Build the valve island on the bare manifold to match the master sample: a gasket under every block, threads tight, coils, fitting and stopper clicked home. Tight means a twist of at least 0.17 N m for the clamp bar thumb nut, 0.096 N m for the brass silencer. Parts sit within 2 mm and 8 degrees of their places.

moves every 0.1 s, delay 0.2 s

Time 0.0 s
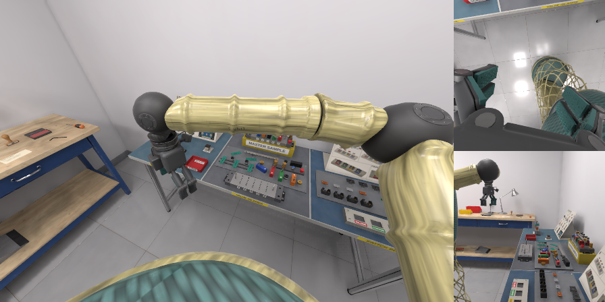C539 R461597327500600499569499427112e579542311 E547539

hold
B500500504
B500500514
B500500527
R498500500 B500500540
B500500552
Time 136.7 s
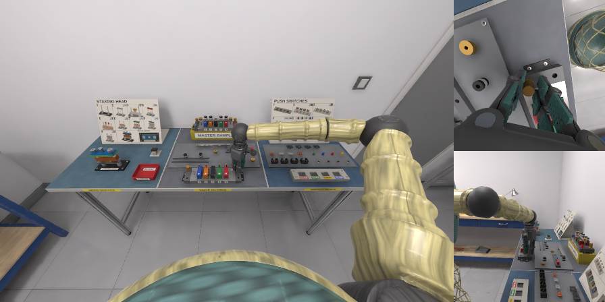C542 R514659390500600500446500416025e625574352 E490542

R499500499
hold
R500500500500501500485
R499500500500507500500
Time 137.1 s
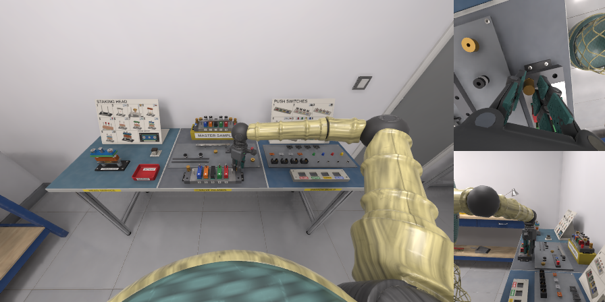C542 R514659390500600500449500414025e625574352 E490542

R499500500500517500500
R499499499500532500500e500501500
R500499499500545500500
R500500499500551500493e500503500
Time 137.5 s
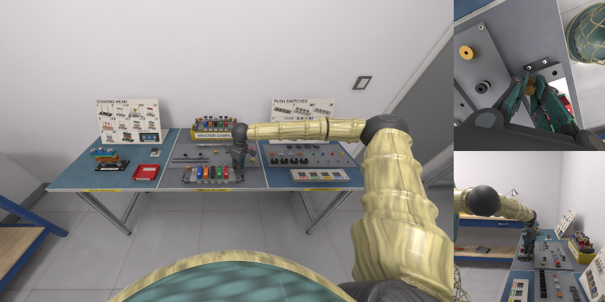C542 R514659390500600500435500424016e625574352 E490542

R500500499500553500500
R500500499500552501500e502503499
R500500499500552500500
R500500499500552500500e500503500
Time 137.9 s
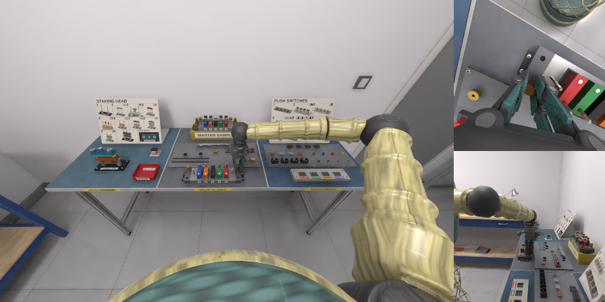C542 R514658390500600500400500490016e625574352 E490542

R500500499500552501500
R500500499500552501500e502502499
R500500499500552500500e500503500
R500500499500552500500e500504500
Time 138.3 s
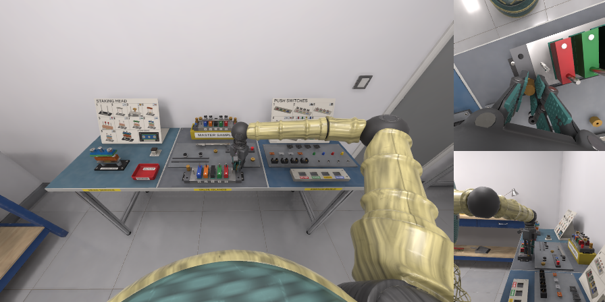C542 R514658390500600500422500563016e625574352 E490542

R500500499501552500500
R500500499500552500500e500502500
R500500499500552500500
R500500499500552500500e500503500
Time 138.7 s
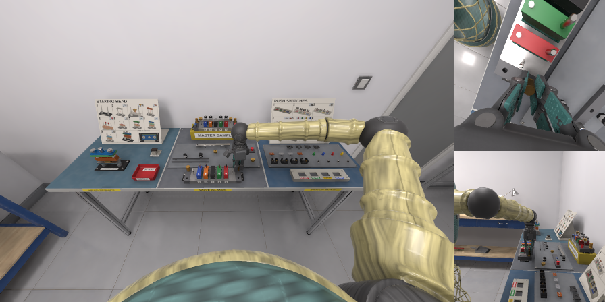C542 R514659390500600500480500598016e625575352 E490542

R500500499500552501500
R500500499501552501500e501504499
R500500499501552500500
R500500499500552500500e501503500
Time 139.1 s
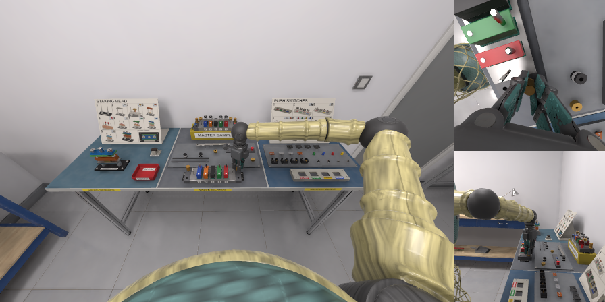C542 R514659390500600499554500584016e625576352 E490542

R500500499500552500500
R500500499500553500500e500503500
R500500499500552501500
R500500499500552501500
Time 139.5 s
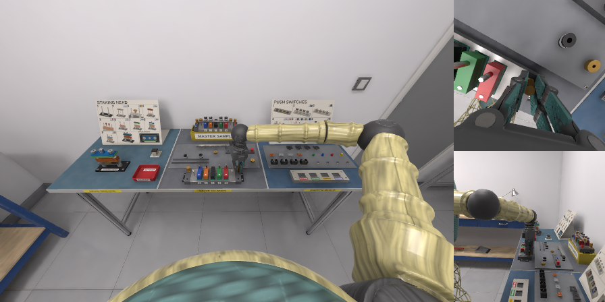C542 R514661390500600500599500512016e625578352 E490542

R500500499500552500500
R500500499500552500500e502508500
R500500499500552501500
R500500499500552501500e502506499
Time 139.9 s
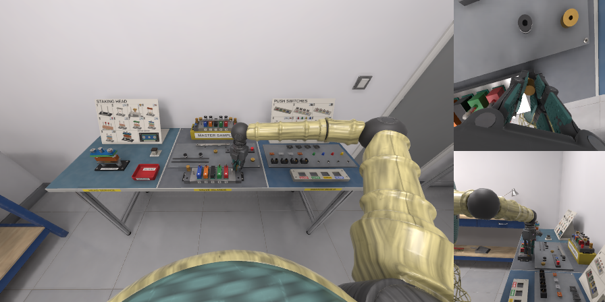C542 R514659390501600500579499438016e625576352 E490542

R500500499500552500500
R500500499500542500510e501503500
R500500499500522500509
hold
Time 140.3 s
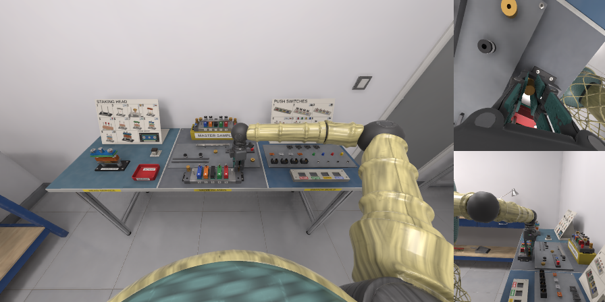C542 R514659390500600500514499401016e625579352 E490542

hold
R499499500500490500500
R499499500500470500500e500500501
R499499500500455500500
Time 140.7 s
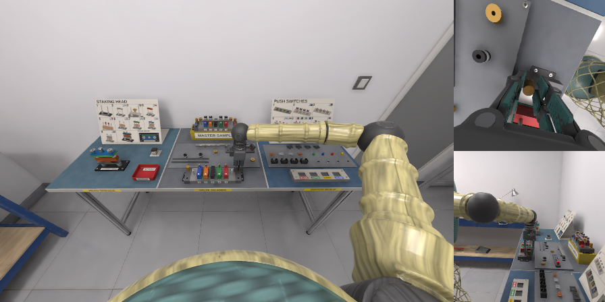C542 R514659390500600499504499400025e626580352 E490542

R500500500500451500500e500498500
R500499500500450500500
R499500499500449499500e501498500
R499500499500449499500e499501501
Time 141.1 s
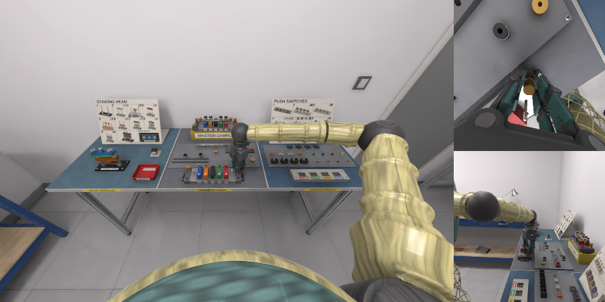C542 R514659390500600500556500417025e625579352 E490542

R499501499500450500500
R500499500500451500500e500498500
R500499500500450499500
R500500500500449499500e500500500
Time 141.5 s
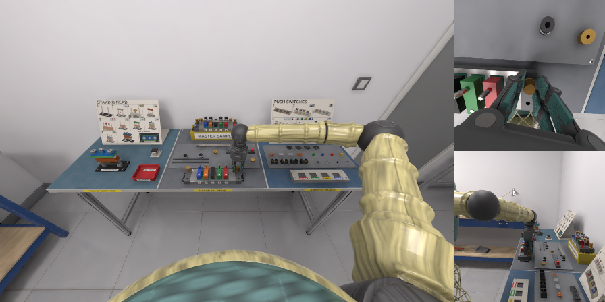C542 R514661390500600500599500487025e625579352 E490542

R499500500500449500500
R500500500500450500500e499500500
R500497501500450500500
R500500499500450499500e498499501
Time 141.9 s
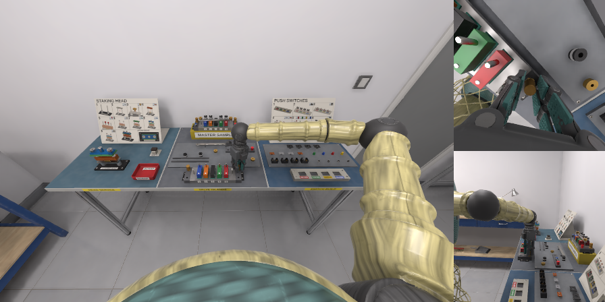C542 R514658390500600500581500559025e625577352 E490542

R499500499500450499500
R499501499500457500500e500501500
R500500500500477500500
hold
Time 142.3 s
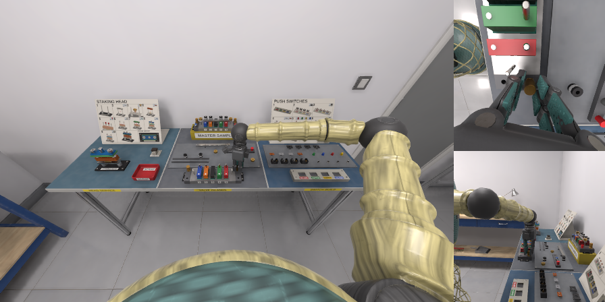C542 R514659390500600500520500598025e625576352 E490542

hold
R499499500500500500500
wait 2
R500500500500508500485
R500500500500516500500
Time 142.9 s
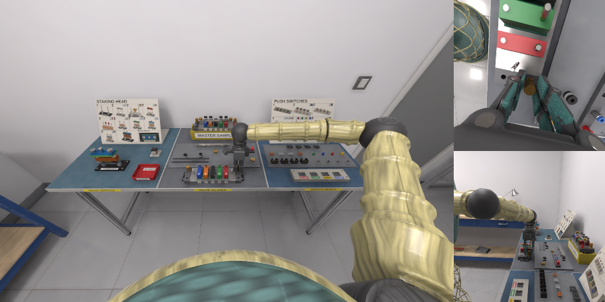C542 R514659390500600500507500600025e625576352 E490542

R499500499500521500500e500501500
R500500499500523500500
R500500499500524500500
R500500499500524500493e500503500
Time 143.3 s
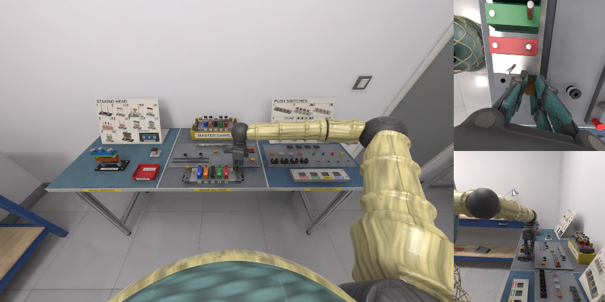C542 R514659390500600500527500596016e625576352 E490542

R500500499500524500500
R500500499500524500500
R500500499500524500500e500502500
R500500499500525500500
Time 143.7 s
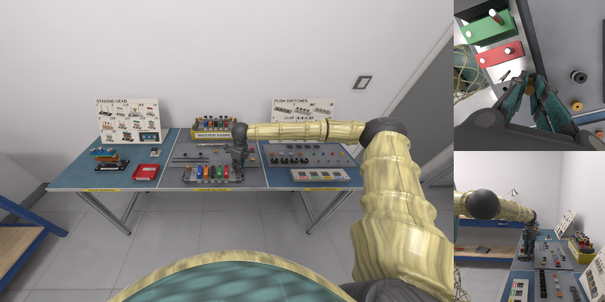C542 R514659390500600500555500583016e625576352 E490542

R500500499500524500500
R500500499500524500500e500502500
R500500499500524500500
R500500499500524500500
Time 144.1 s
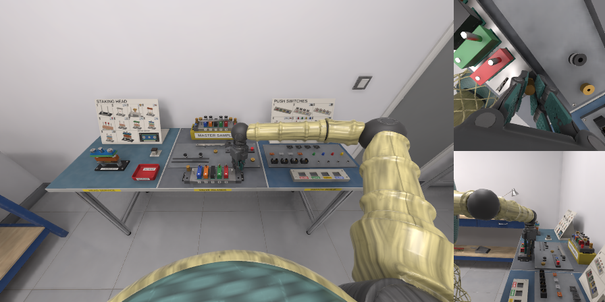C542 R514659390500600500584500555016e625576352 E490542

R500500499500524500500e500501500
R500500499500524500500
R500500499500524501500e501504499
R500500499500524500500
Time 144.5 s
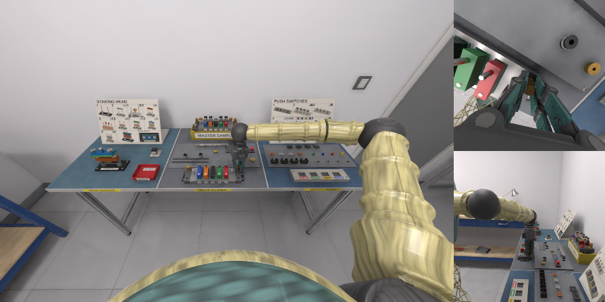C542 R514659390501600500598500522016e625577352 E490542

R500499499500524500500
R500499499500525500500
R500499499501524500500e502504499
R500499499501524500500
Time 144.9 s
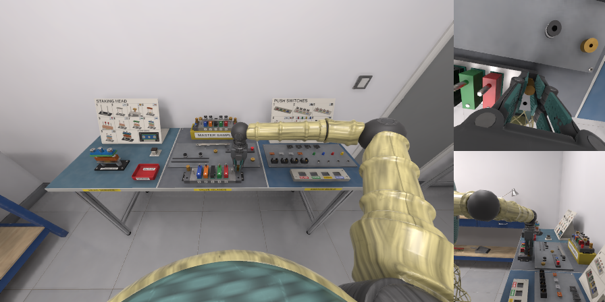C542 R514659390500600499600499490016e625577352 E490542

R500499499500524501500
R500499499500523500500
R500499499500518500500e500503500
R500499499500512500500
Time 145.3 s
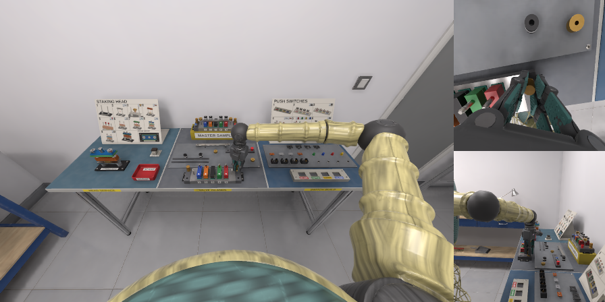C542 R514659390500600500587500451016e625578352 E490542

R500499499500500500500
hold
hold
hold
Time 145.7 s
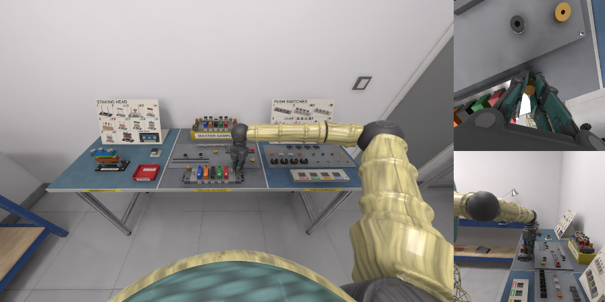C542 R514660390500600500578500438016e625579352 E490542

hold
R500499499500500500500
R500499499500508500500
R500499499500516500500
R500499499500513500500
hold
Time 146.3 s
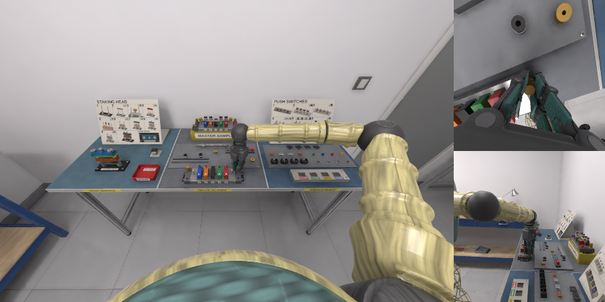C542 R514660390500600500576500436016e625579352 E490542

hold
R500499499500501500510
R500499499500501500509
hold
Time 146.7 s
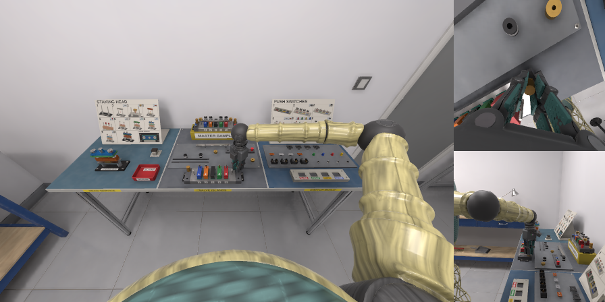C542 R514660390500600500569500428016e625578352 E490542

R499500500
R499498500
R499489500e502497499
R499477500500499500500e503494498
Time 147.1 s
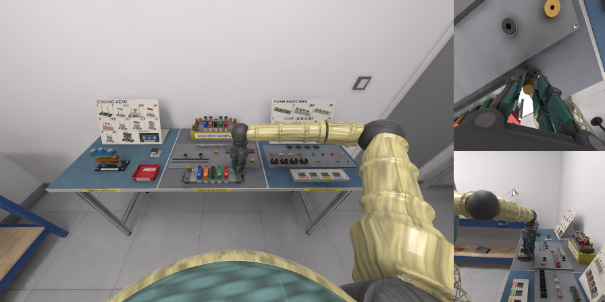C542 R514660390500600500568500427025e625578352 E490542

R498464503500495500500e501487499
R495459509500488500500e495481502
R487469522500474500500e485485509
R481487532500461499505e476495515
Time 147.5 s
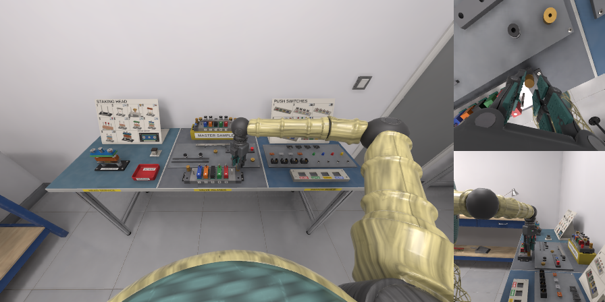C542 R514650391500600500571500429025e626575352 E490542

R479496538500456499500e472499517
R480500538500455499500e471503517
R480500536500455500500e471504516
R480500536501455500500e470501515
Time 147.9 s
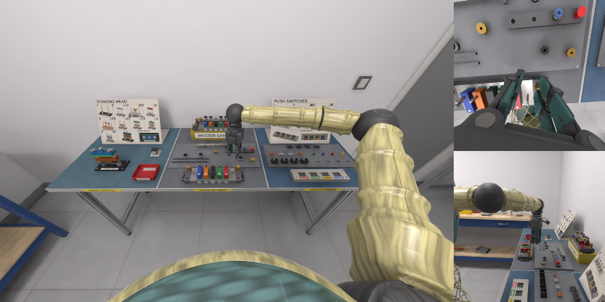C542 R508642401500600500594500465030e617571357 E490542

R480501537501456500500e470503514
R480501537501456500500e468503514
R480502537501455500500e468503513
R480505536501455500500e466507513
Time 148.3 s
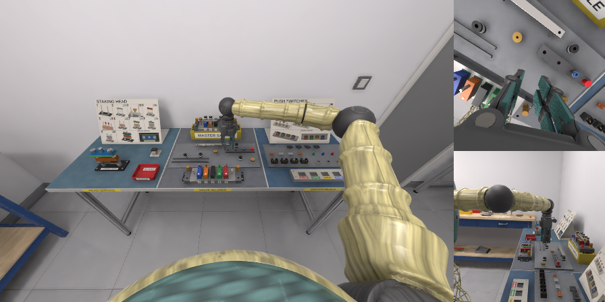C542 R499642419500600499592500538030e604572364 E490542

R480509536501456500500e467509511
R481514536501458500500e466511510
R482520533502461500500e466514510
R484529529502465500500e470517507
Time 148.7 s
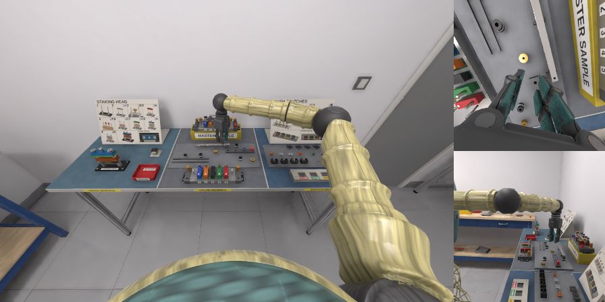C542 R490644435500600498549501587030e590575369 E490542

R488533521502474500500e476517505
R494531511501486500500e487518502
R498520505501495500500
hold
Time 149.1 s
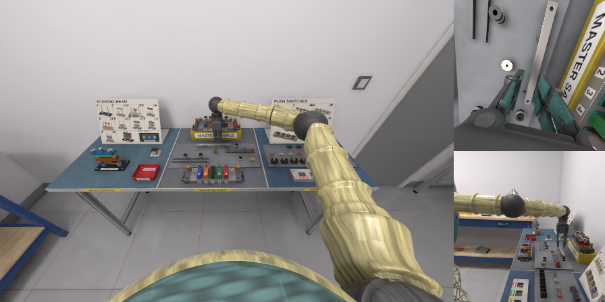C542 R484655447500600499500501600030e576582372 E490542

hold
R500500499501500500500
hold
hold
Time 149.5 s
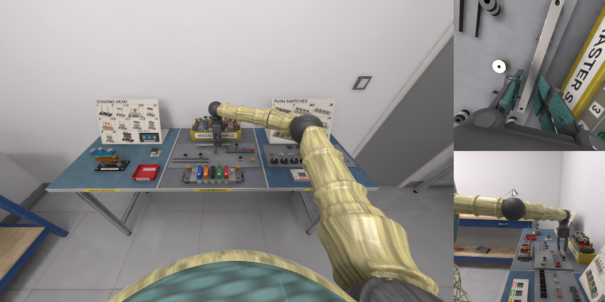C542 R483661448500600499496501600030e574585373 E490542

hold
R500505501
R501510503
R501511502
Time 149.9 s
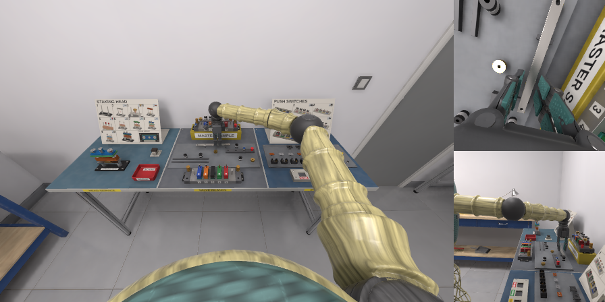C542 R483661448500600500496500600030e575585373 E490542

R501508501
R500504500
hold
hold
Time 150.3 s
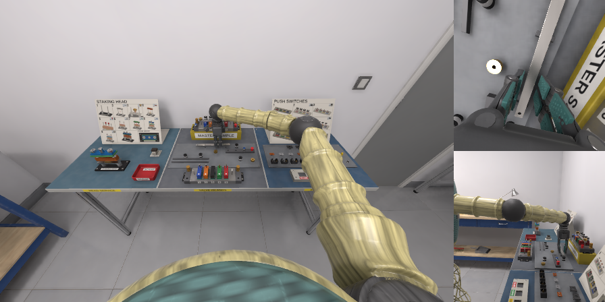C542 R484665449500600500496500600030e574586372 E490542

R500500500500501500482
hold
R500499499500500500500
hold
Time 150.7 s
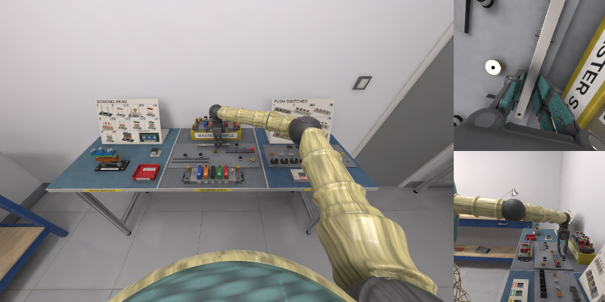C542 R484665449500600500496500600024e574586373 E490542

hold
R499499500500500500492
hold
hold
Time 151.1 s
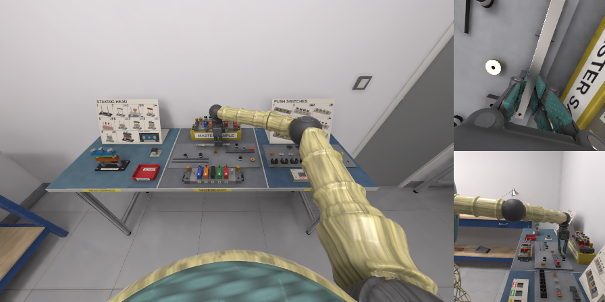C542 R484665449500600500496500600018e574586373 E490542

hold
R500487497
R501475492
R502465478e519481498
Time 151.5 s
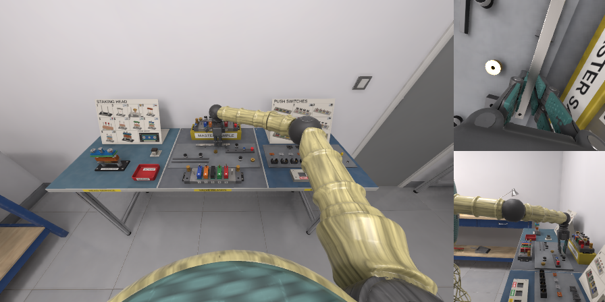C542 R483665449500600500496500600018e574586373 E490542

R502463462e527482495
R503468450e534485492
R504477443499501500500e533485491
R505487439e532490490
